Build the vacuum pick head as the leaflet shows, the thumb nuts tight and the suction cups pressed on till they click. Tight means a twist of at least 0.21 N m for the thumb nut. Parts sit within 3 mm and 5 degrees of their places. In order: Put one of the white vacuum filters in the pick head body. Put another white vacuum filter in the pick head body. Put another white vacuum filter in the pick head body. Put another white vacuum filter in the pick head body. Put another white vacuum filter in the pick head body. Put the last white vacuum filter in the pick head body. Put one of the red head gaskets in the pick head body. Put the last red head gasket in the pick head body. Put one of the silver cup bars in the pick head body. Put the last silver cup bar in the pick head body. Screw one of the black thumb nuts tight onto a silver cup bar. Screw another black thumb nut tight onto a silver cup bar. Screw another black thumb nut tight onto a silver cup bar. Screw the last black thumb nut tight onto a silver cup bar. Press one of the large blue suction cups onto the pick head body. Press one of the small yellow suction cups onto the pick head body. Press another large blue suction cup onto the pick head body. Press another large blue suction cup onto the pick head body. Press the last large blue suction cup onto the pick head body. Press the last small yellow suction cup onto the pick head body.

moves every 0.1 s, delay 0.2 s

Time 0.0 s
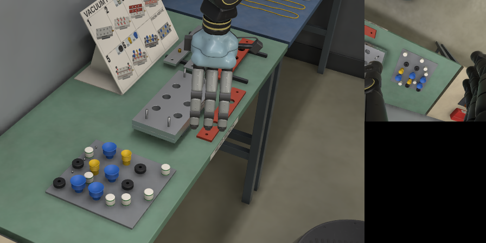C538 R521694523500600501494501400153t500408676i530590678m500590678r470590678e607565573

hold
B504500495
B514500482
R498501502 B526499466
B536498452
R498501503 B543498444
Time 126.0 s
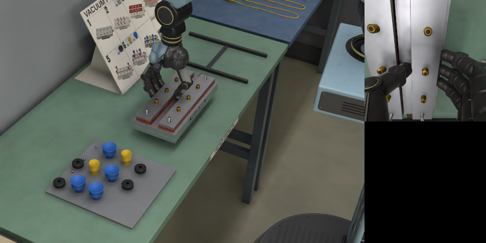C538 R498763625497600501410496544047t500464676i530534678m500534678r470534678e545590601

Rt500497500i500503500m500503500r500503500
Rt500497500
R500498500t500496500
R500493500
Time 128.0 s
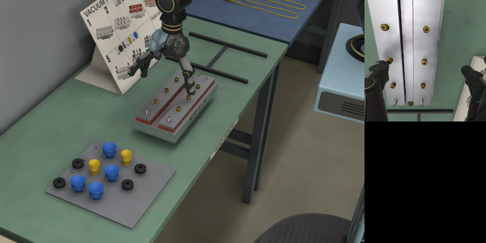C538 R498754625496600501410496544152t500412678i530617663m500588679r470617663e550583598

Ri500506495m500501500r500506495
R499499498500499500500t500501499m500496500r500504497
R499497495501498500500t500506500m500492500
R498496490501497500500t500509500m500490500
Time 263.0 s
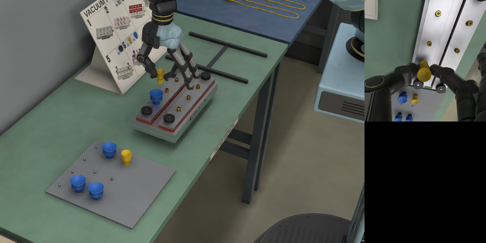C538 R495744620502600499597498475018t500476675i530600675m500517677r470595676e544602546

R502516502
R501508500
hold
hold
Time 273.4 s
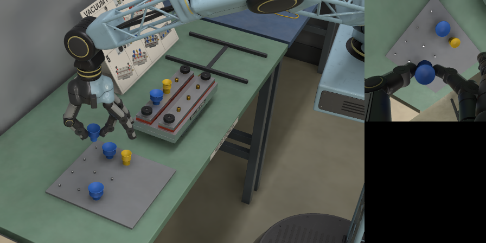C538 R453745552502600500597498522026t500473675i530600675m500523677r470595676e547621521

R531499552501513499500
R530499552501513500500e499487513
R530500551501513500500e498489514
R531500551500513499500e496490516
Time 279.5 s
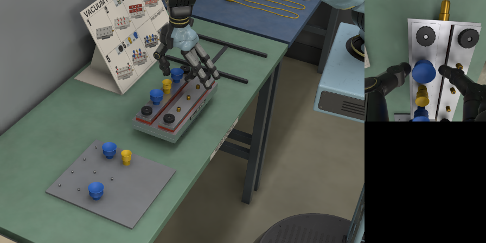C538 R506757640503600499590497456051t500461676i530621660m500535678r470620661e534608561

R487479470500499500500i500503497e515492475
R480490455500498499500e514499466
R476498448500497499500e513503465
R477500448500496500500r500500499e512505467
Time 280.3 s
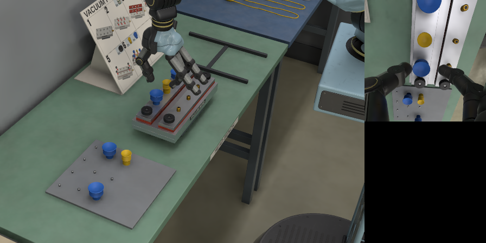C538 R493745611503600499592497462049t500462676i530622659m500535678r470621660e546604540

R477500449500495501500r500505496
R477500448500495501500
R477500448499496500500
R477500449499496500500e507512480
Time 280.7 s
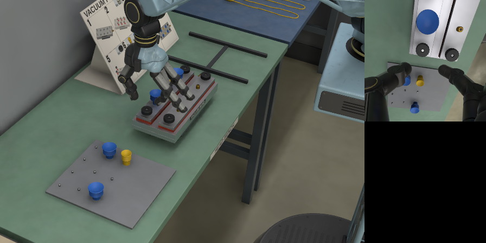C538 R482746588503600500595497469049t500462676i530622659m500535678r470620661e551607528

R477500449500495500500r500502498e506514480
R477500448500495500500e505514482
R476500449499495501500e504514484
R477501449499495501500e503515486
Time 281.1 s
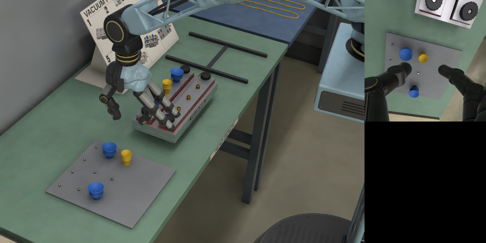C538 R472746565504600500597496475049t500462676i530622659m500535678r470624658e554612519

R477502449499496501500e501517487
R478508451499496501500
R481522459499496500500r500503497
R486536469499497500500
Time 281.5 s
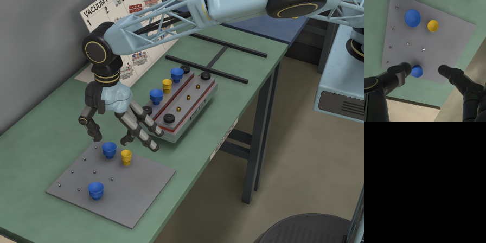C538 R461746542503600500598497482049t500462676i530622659m500535678r470623659e555620512

R491541482499498501500
R496538492
R499528498499499501500e494518498
R499517501
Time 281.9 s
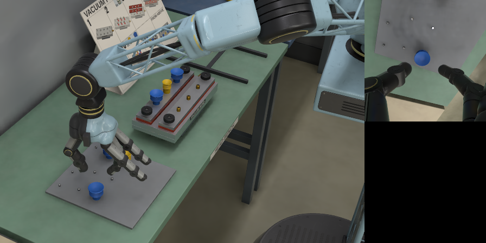C538 R455759528504600500599496486049t500462676i530622659m500535678r470622659e551632509

R500508501
hold
R501500501
hold
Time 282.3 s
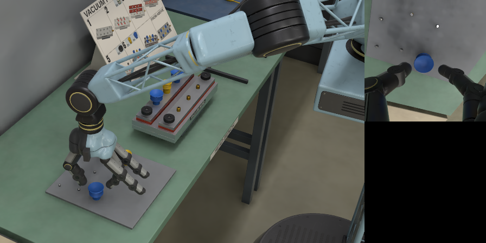C538 R454768527503600500599497487049t500462676i530622659m500535678r470622659e549638508

R500501500
R500505501
R499511501500499500500
R499515500
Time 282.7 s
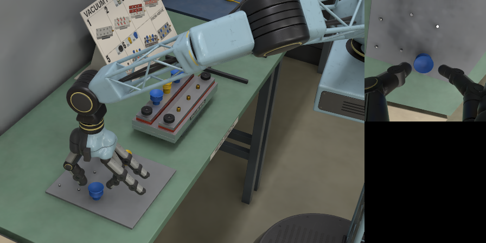C538 R454768527503600499599497487049t500462676i530622659m500535678r470622659e549638508

R500516500
R500513501
R500509501
hold
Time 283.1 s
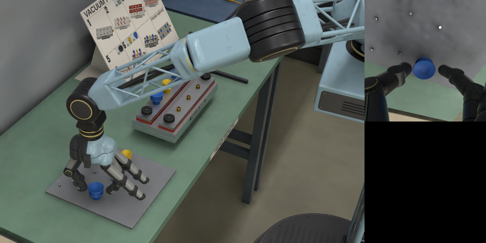C538 R454774527503600500599497488049t500462676i530622659m500535678r470622659e547642509

hold
hold
R500500500t500503500i500503497m500497500r500502498
Rt500507500m500493500
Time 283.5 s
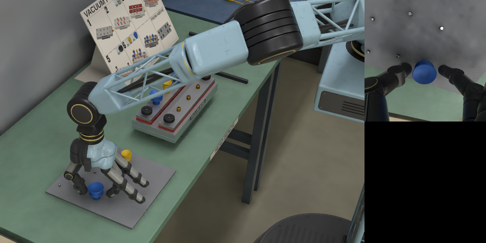C538 R454777527503600499599497488049t500462676i530622659m500535678r470622659e547643509

Rt500510500m500490500
Rt500511500i500503497m500489500r500503497
Rt500512500m500489500
Rt500501499i500503497m500497498r500503497
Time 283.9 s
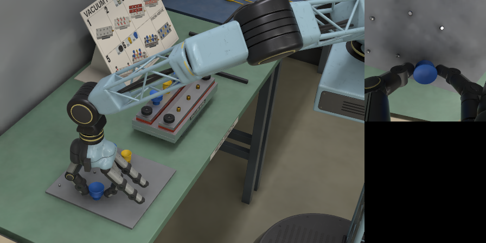C538 R454777527503600499599497488035t500469676i530621660m500528678r470621660e547643509

Rt500503498i500500499m500491496r500501499
Rt500506496i500496503m500486494r500496503
Rt500508497i500494505m500488496r500493505
Rt500509498i500494504m500488497r500493505
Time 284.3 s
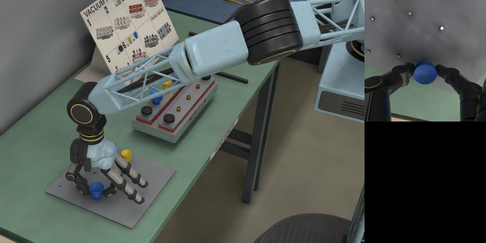C538 R454777527503600499599497488032t500470676i530618662m500526677r470620661e547643509

Ri500496503r500496503
Rt500508498i500497502r500499500
Ri500495503r500501499
R500496500i500497502r500501499
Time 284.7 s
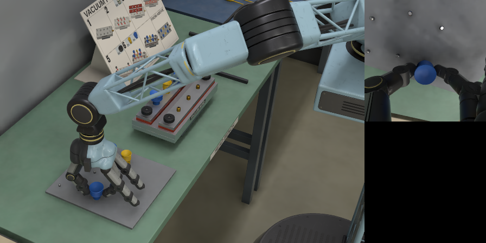C538 R454777527503600499599497488029t500472675i530611668m500524677r470607671e547643509

R500488500t500508498i500496502m500488497
R501477500i500496502
R501466500e509481498
R501456503500499500500t500508498i500496502e512476498
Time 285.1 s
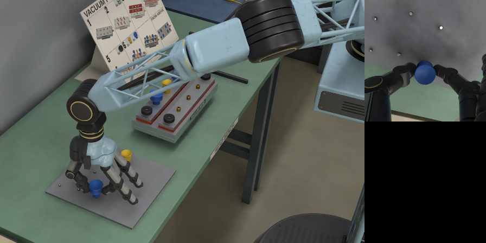C538 R454772527503600499599497488028t500473675i530605672m500523677r470603673e548640509

R504449507500497500500i500495502
R511451518501496500500
R521462533501496500500i500495502
R528477544500496499500i500495502
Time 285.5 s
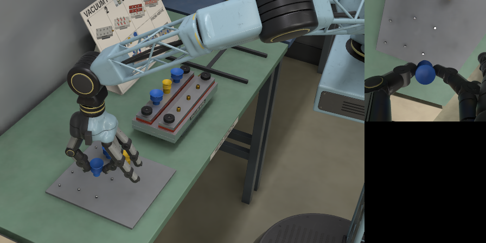C538 R455754529502600499600498491027t500473675i530600674m500523678r470603673e552630509

R530489549500495499500
R531497551501495499500e504477514
R532499551501495499500e502480514
R533500551501494499500e500480517
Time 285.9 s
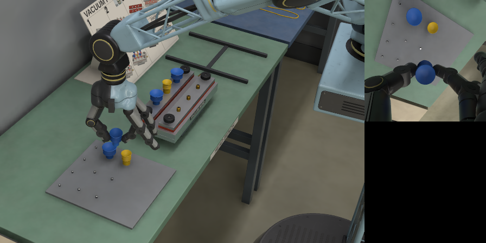C538 R468745548502600499600498499026t500474675i530595676m500523678r470603673e557614514

R533500551501494499500e499480520
R532500551501494499500e498481522
R532500550500494500500e496482524
R532500551500495500500e495483526
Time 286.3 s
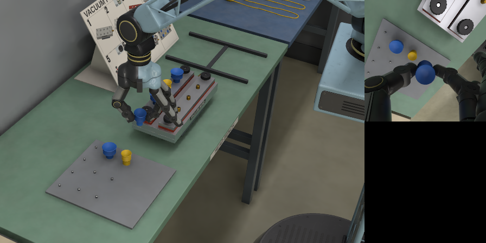C538 R482745570502600500600498508026t500474675i530594676m500523678r470603673e558604522

R532500551501495499500
R532500551501494499500
R532500550501494499500
R532500550501495499500
